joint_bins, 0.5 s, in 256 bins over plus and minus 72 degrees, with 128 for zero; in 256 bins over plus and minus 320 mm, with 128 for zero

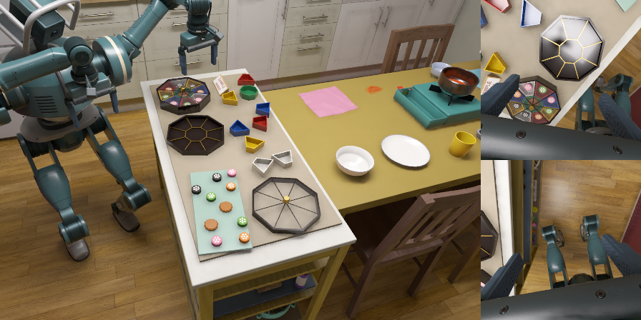R joints 125 11 -87 92 -55 98 -96, 352 22 254, 0 0 -100, 0 -100 0, 110. L joints 0 129 20 96 132 -102 17, 351 395 299, 0 0 -100, 0 -100 0, 110. Torso joints 259. Base. Camera 1272 -227 937, -53 48 -70, 64 77 5

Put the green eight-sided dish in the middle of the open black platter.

128 128 128 128 128 128 128 255 128 128 128 128 128 128 128 255 128 127 132 126
